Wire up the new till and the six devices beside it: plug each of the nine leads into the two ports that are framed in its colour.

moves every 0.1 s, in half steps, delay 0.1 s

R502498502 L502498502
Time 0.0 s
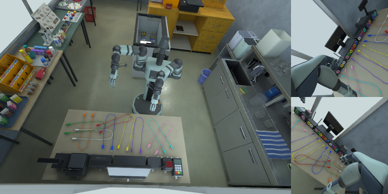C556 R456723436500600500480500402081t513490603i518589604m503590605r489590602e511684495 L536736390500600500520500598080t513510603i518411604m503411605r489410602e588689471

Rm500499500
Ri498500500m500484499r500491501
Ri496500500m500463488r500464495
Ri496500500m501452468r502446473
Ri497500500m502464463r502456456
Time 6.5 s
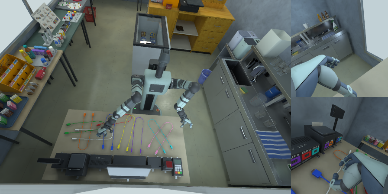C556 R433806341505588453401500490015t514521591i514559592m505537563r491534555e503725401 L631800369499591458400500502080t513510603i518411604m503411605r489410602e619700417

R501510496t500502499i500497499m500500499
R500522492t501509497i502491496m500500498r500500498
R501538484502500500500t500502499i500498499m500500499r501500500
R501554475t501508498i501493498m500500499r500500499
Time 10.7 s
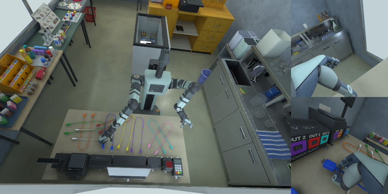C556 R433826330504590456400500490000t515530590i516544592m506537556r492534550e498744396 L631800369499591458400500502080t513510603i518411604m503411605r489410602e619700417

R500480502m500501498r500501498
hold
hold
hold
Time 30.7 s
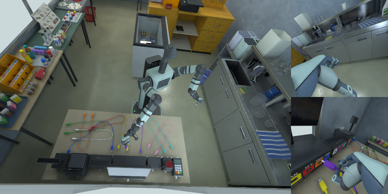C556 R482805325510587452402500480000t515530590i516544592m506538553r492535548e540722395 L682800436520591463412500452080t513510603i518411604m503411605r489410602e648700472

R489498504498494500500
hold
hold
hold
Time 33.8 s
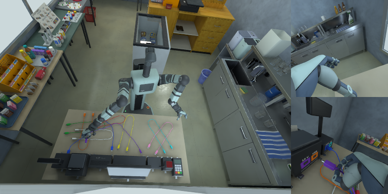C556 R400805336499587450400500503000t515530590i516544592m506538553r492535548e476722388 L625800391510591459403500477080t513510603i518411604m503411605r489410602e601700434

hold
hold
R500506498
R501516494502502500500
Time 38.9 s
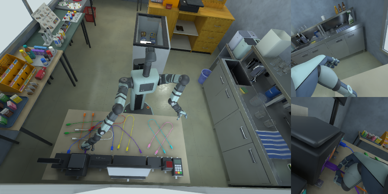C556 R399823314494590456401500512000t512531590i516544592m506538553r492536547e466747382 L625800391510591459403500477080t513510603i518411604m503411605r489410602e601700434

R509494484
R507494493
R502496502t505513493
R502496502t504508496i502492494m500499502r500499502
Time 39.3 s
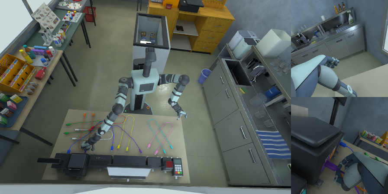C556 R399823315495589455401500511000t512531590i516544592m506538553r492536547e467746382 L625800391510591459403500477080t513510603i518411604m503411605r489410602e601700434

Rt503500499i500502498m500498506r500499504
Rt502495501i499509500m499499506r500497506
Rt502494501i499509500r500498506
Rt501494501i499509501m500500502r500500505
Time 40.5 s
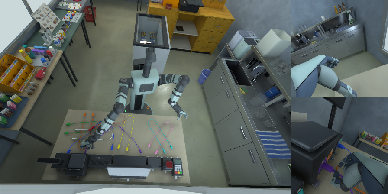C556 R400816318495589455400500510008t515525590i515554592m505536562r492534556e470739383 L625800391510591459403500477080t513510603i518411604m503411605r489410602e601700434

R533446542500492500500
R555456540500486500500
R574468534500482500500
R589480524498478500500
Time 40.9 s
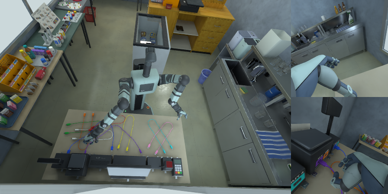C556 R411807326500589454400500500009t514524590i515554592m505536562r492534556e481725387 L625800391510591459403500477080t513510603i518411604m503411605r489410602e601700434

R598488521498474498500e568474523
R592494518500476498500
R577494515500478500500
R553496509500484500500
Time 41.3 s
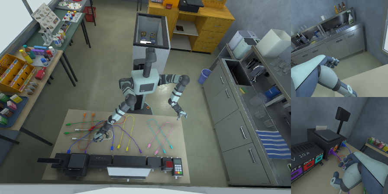C556 R431805330508588454402500482009t514524590i515554592m505536562r492534556e494720392 L625800391510591459403500477080t513510603i518411604m503411605r489410602e601700434

R532496506500492500500
R515498503500496500500
R505498503
hold
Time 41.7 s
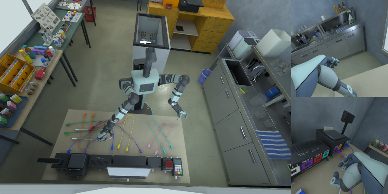C556 R435805330510588454403500478009t514524590i515554592m505536562r492534556e497719394 L625800391510591459403500477080t513510603i518411604m503411605r489410602e601700434

hold
hold
hold
R498500500
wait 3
B500504503
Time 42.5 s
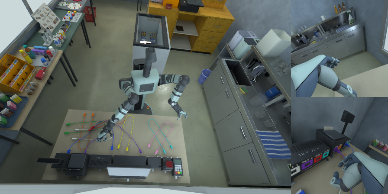C556 R435805330510588454403500478009t514524590i515554592m505536562r492534556e497719394 L625800391510591459403500477080t513510603i518411604m503411605r489410602e601700434

B499514514
B498529528
B496542540
B495552549
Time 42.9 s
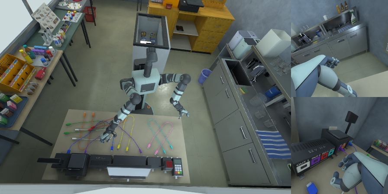C556 R451806328513588455404500472009t514524590i515554592m505536562r492534556e515719396 L637799399513591460404501471080t513510603i518411604m503411605r489410602e616700444

R507492505498500500500 B494555553
B495553550
B496545543
B497534533
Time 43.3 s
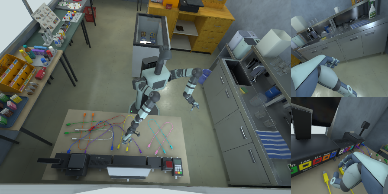C556 R501804328519588457410499457009t514524590i515554592m505536562r492534556e550719404 L674800428518591462410499457080t513510603i518411604m503411605r489410602e642700467

B498520520
hold
R493504497
hold
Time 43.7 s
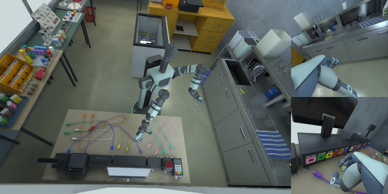C556 R516804330522588458412499453009t514524590i515554592m505536562r492534556e557719406 L683800438520591463412499452080t513510603i518411604m503411605r489410602e647700473

hold
hold
hold
hold
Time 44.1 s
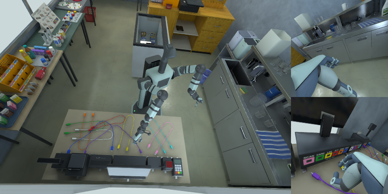C556 R514805329522588458412500453009t514524590i515554592m505536562r492534556e557719406 L682800437520591463412500452080t513510603i518411604m503411605r489410602e647700473

hold
hold
hold
R502510500t500498500i500502500
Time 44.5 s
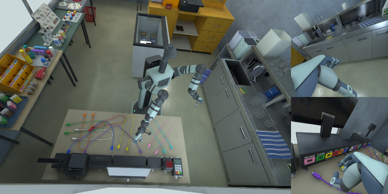C556 R514805329522588458412500453009t514524590i515554592m505536562r492534556e557719406 L682800437520591463412500452080t513510603i518411604m503411605r489410602e647700473

R505524493
R509542486502500502500
R514560479
R514570477
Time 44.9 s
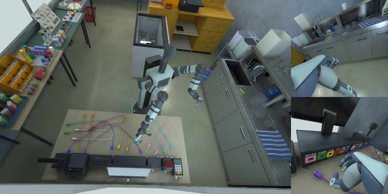C556 R516810327522589459412500453011t514522590i515556592m505536562r492534556e557723404 L682800437520591463412500452080t513510603i518411604m503411605r489410602e647700473

R512568477502502500500
R512562481
R508548488500500502500
R505532493
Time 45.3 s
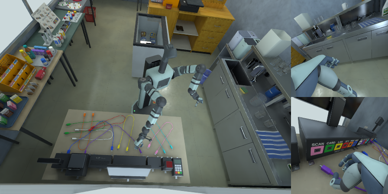C556 R519827321521589460411500454012t514522590i515556592m505536562r492534556e556738398 L682800437520591463412500452080t513510603i518411604m503411605r489410602e647700473

R502516498500500500500
hold
R500500502
hold
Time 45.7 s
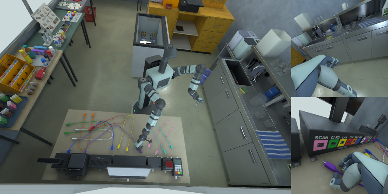C556 R520830320521590461411500454012t514522590i515556592m505536562r492534556e556740397 L682800437520591463412500452080t513510603i518411604m503411605r489410602e647700473

hold
R496502503
R496508503e504516499
R498512502
R500512502
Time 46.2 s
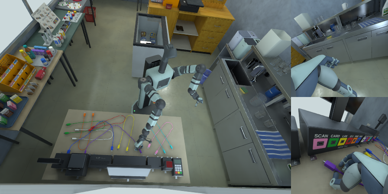C556 R519832321521590461411500453012t514522590i515556592m505536562r492534556e556741397 L682800437520591463412500452080t513510603i518411604m503411605r489410602e647700473

R498508502
R498508502
hold
Rt499500501i499501501
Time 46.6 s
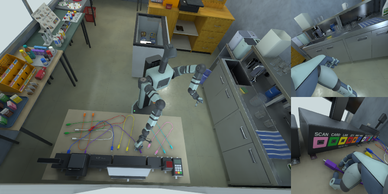C556 R519833320521589460412500453011t515522590i515556591m505536562r492534556e556743397 L682800437520591463412500452080t513510603i518411604m503411605r489410602e647700473

Ri499502501
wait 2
R498506502
R498504502t500501501i500500501
Rt500505501i501496501
Rt500505500
Ri500495500
Ri500495500
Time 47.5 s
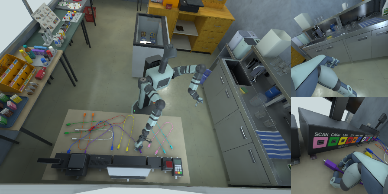C556 R519833320521589460411500454006t515526590i515553592m505536562r492534556e556742397 L682800437520591463412500452080t513510603i518411604m503411605r489410602e647700473

Ri500495500
Rt499501500i500496500
Rt499502500i500496500
R501502504t499503500i500496500
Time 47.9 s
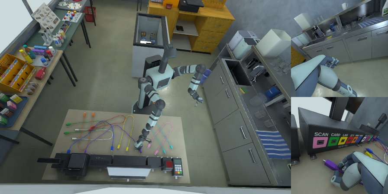C556 R519833320521589460411500454002t515528590i515548591m505536562r492534556e556742397 L682800437520591463412500452080t513510603i518411604m503411605r489410602e647700473

Rt499503500i500496500
Rt500499500i500500501
Rt500503498i501496498m500500499r500500499
Rt500507497i501493496m500500497r500500497
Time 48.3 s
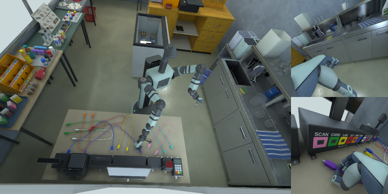C556 R519833320521589460411500454000t515529590i516546592m505536562r492534556e556742397 L682800437520591463412500452080t513510603i518411604m503411605r489410602e647700473

Rt501510496i502491495
Rm500500497
R500494502t501509496m500500497r500500498
R500484502r500500498
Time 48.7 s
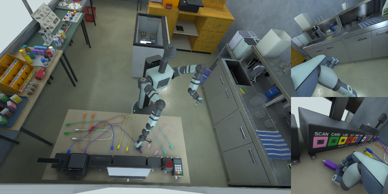C556 R519833321521590461411500454000t515531590i516544591m505536559r492534553e556742397 L682800437520591463412500452080t513510603i518411604m503411605r489410602e647700473

R498470500t501508497m500500497r500500498
R498460502t500505498i501495498r500500498
R500466502t500504498i501496498m500500497r500500498
R500476502t500504498r500500498
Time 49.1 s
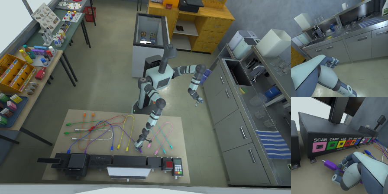C556 R519826320521589460411500454000t515530590i516545592m505536556r492534550e556737398 L682800437520591463412500452080t513510603i518411604m503411605r489410602e647700473

Rm500501498r500501498
R500496502
hold
hold
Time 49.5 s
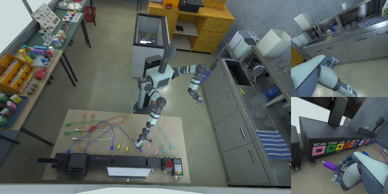C556 R519825321521590461411500454000t515530590i516545592m505537553r492535548e556736398 L682800437520591463412500452080t513510603i518411604m503411605r489410602e647700473

R495486503
R489474504500502500500
R479454506500504500500
R467438507498506500500
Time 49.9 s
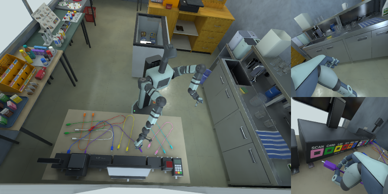C556 R517819321520590460411500455000t515530590i516545592m505537553r492535548e555731399 L682800437520591463412500452080t513510603i518411604m503411605r489410602e647700473

R453432510498510498500
R442440514500512498500e481464506
R424458518498516500500
R414478520498518500500
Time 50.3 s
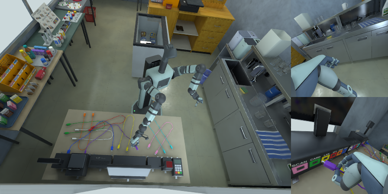C556 R503807324517589457407500464000t515530590i516545592m505537553r492535548e551723401 L682800437520591463412500452080t513510603i518411604m503411605r489410602e647700473

R406492519498520498500
R400502521498522498500
R397506523496522501500
R399506523496522501500
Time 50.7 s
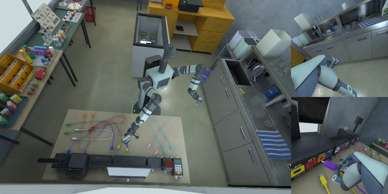C556 R481807328510588453402500479000t515530590i516545592m505537553r492535548e540722396 L682800437520591463412500452080t513510603i518411604m503411605r489410602e647700473

R401504523498522500500e451516480
R400504521498522500500e449520480
R406510518498522500500e445524481
R413516512498522500500e445528483
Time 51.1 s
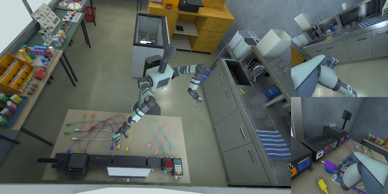C556 R459809331502587451400500496000t515530590i516545592m505537553r492535548e528726392 L682800437520591463412500452080t513510603i518411604m503411605r489410602e647700473

R427524501500520500500e452538483
R441534492504518499500
R457540480506514501500
R468542474506512501500
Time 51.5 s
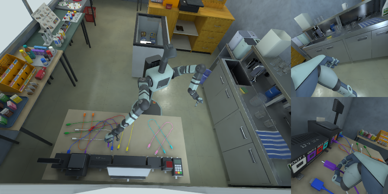C556 R446815330496588453400500508000t515530590i516545592m505537553r492535548e520733389 L682800437520591463412500452080t513510603i518411604m503411605r489410602e647700473

R479534476504510501500
R485524479502506502500
R492512481
R499504484500500500500
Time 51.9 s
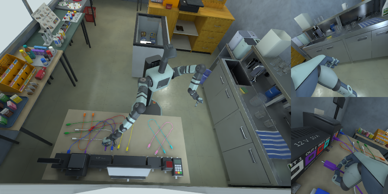C556 R441823323493590457401499514000t515530590i516545592m505537553r492535548e512745387 L682800437520591463412500452080t513510603i518411604m503411605r489410602e647700473

R501500487
R500498492
R501498494
hold
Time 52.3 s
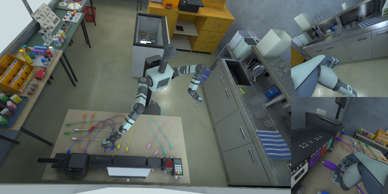C556 R441824320493590457401499514000t515530590i516545592m505537553r492535548e510747387 L682800437520591463412500452080t513510603i518411604m503411605r489410602e647700473

hold
R500496502
hold
hold
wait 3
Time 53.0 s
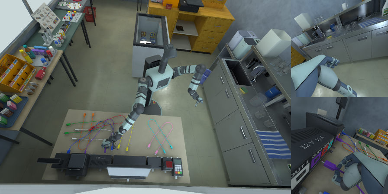C556 R441824320493590457401499514000t515530590i516545592m505537553r492535548e510748387 L682800437520591463412500452080t513510603i518411604m503411605r489410602e647700473

R503496504
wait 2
R501498504
hold
R502498500
R504496491500502498500
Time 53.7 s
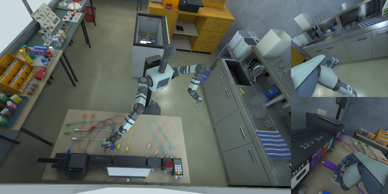C556 R442823320493590457401499514000t515530590i516545592m505537553r492535548e510748387 L682800437520591463412500452080t513510603i518411604m503411605r489410602e647700473

R503496487
R500498490
R500498492
R501496494
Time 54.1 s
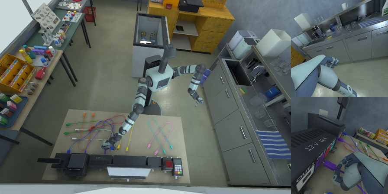C556 R442824317494590457401500515000t515530590i516545592m505537553r492535548e508750387 L682800437520591463412500452080t513510603i518411604m503411605r489410602e647700473

R501496494500496500500
R501496494500492500500
R501496496498490500500
Rt501505498i501495497r500501499
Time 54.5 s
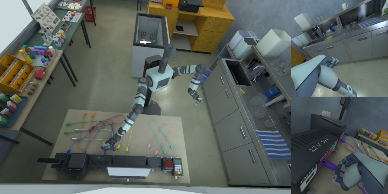C556 R442823315496590456401500511000t514530590i516545592m505537553r492535548e507750387 L682800437520591463412500452080t513510603i518411604m503411605r489410602e647700473

R504498499t501506498i501494497
Rt501507497i501493496
Rt502508497i501492496
Rt502509496i501491495
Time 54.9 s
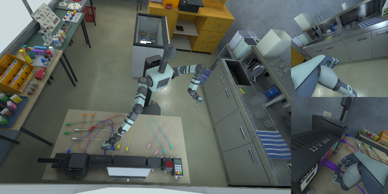C556 R442823315496590456401500510000t514531590i518545592m505537553r492536547e507750387 L682800437520591463412500452080t513510603i518411604m503411605r489410602e647700473

R504496497t502512493i501488492
R505496493t502513493i500487491
R506496491t502513493
R508494488
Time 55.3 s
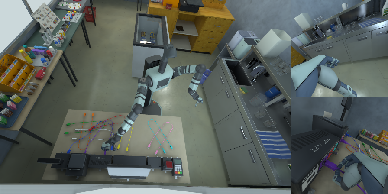C556 R442823315496590456401500510000t514531590i516545591m505537553r492536547e507751387 L682800437520591463412500452080t513510603i518411604m503411605r489410602e647700473

R508494488
R507496486
R507496484
R509496484
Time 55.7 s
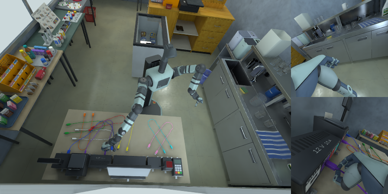C556 R442823313495590457401500511000t513531589i516545591m505537553r492536547e506752387 L682800437520591463412500452080t513510603i518411604m503411605r489410602e647700473

hold
hold
R509494486
hold
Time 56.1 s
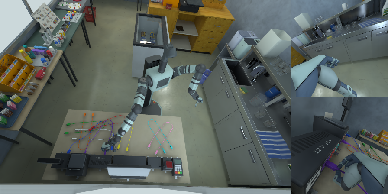C556 R442823313495590457401500511000t512532589i516545591m505537553r492536547e506753388 L682800437520591463412500452080t513510603i518411604m503411605r489410602e647700473

hold
hold
R505496495
R501498504
R501498504t503508496i502492495m500500502r500500501
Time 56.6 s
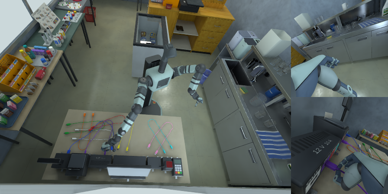C556 R442823314496590456401500510000t513532589i516545591m505537553r492536547e506752387 L682800437520591463412500452080t513510603i518411604m503411605r489410602e647700473

Rt502500499i500502498m500498504r500499504
Rt502494501i499508500m500498506r500498508
Rt502493501i499509500m500500507
Rt501493501i499508501
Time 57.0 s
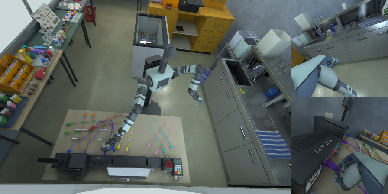C556 R442823313496590456400500510003t515527590i515551591m505536559r492534554e506752387 L682800437520591463412500452080t513510603i518411604m503411605r489410602e647700473

Rt500497501i499503501
hold
Rt500501500i500499500m500500501
R501490506
R502480510
